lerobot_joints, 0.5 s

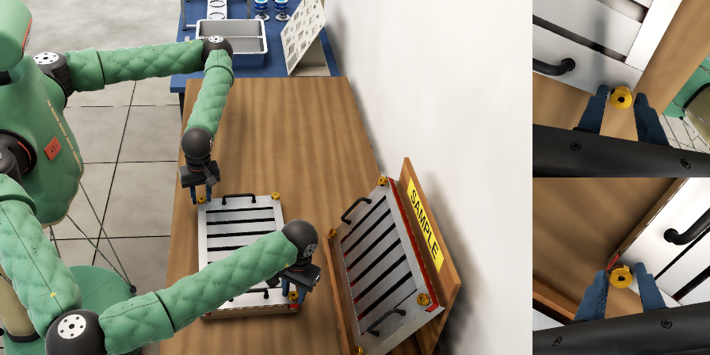R joints 86 57 -84 92 87 -92 -24, 835 -421 56, -1 0 -100, -86 52 1, 33. L joints 90 24 -90 120 -91 90 23, 571 -75 58, -1 0 -100, -96 -29 0, 33. Torso joints 580. Base. Camera 746 -1233 1154, 1 75 -66, 100 0 2
{"right_j1.pos": 85.6, "right_j2.pos": 56.9, "right_j3.pos": -84.4, "right_j4.pos": 92.2, "right_j5.pos": 87.5, "right_j6.pos": -91.8, "right_j7.pos": -23.6, "right_grip.pos": 30, "left_j1.pos": 89.6, "left_j2.pos": 24.0, "left_j3.pos": -90.5, "left_j4.pos": 120.3, "left_j5.pos": -90.9, "left_j6.pos": 89.6, "left_j7.pos": 23.2, "left_grip.pos": 30, "t1.pos": 580.1, "forward.pos": 0.0, "left.pos": 0.0, "turn_left.pos": 0.0}

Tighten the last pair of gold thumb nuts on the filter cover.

{"right_j1.pos": 87.0, "right_j2.pos": 57.0, "right_j3.pos": -86.2, "right_j4.pos": 92.4, "right_j5.pos": 87.8, "right_j6.pos": -91.0, "right_j7.pos": -88.0, "right_grip.pos": 30, "left_j1.pos": 89.9, "left_j2.pos": 23.9, "left_j3.pos": -90.5, "left_j4.pos": 120.3, "left_j5.pos": -90.9, "left_j6.pos": 89.7, "left_j7.pos": 88.0, "left_grip.pos": 30, "t1.pos": 578.2, "forward.pos": 0.0, "left.pos": 0.0, "turn_left.pos": 0.0}
